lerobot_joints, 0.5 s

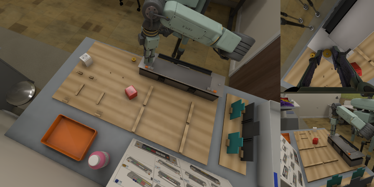R joints -56 103 52 135 52 105 150, 475 -74 109, 0 -1 -100, 86 51 -1, 32. Torso joints 600. Base. Camera 920 -17 624, -42 -7 -90, -24 97 4
{"j1.pos": -55.7, "j2.pos": 103.3, "j3.pos": 52.0, "j4.pos": 135.3, "j5.pos": 52.3, "j6.pos": 104.6, "j7.pos": 149.7, "grip.pos": 27, "t1.pos": 599.6, "forward.pos": 0.0, "left.pos": 0.0, "turn_left.pos": 0.0}

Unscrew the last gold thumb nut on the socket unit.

{"j1.pos": -55.8, "j2.pos": 103.4, "j3.pos": 51.9, "j4.pos": 135.5, "j5.pos": 52.4, "j6.pos": 104.4, "j7.pos": 156.7, "grip.pos": 17, "t1.pos": 600.1, "forward.pos": 0.1, "left.pos": 0.0, "turn_left.pos": 0.0}
